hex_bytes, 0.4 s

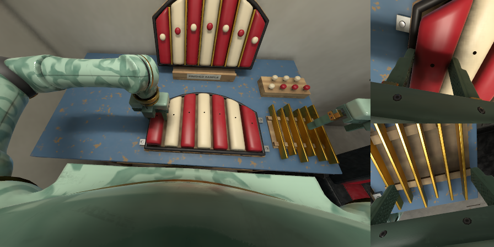R 471 367 153, 1 100 1, 100 -1 -6, 110. L -107 418 216, 0 100 0, 100 0 -6, 51. Base. Head 3 66. Camera 472, 0 91 41, 100 0 0

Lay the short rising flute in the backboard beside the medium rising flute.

8008008008008008000007FF7F486A7E681F7E29F9800800800800800
